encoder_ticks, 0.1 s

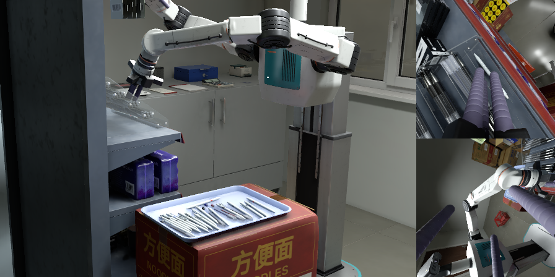R joints 126 68 87 92 131 85 -45, 567 -229 1417, 17 91 -37, 85 -32 -42, 116. L joints 109 4 68 66 109 60 -84, 709 -181 1057, 15 -47 -87, -84 41 -36, 15. Torso joints 762. Camera 1714 1500 1436, -61 -75 -25, -78 63 2
3479,2827,3032,3097,3544,3015,1534,116,3285,2099,2821,2803,3294,2734,1087,15,762

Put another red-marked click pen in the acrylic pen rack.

3479,2828,3032,3098,3544,3013,1535,116,3343,2159,2796,2912,3285,2683,1229,15,762
